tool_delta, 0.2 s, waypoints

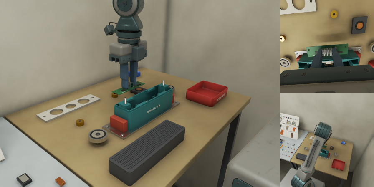R -27 253 644, 1 100 -1, 64 0 77, 25. Camera 1138, 1 41 91, 100 -2 0

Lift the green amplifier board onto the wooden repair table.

R512499547500501500492
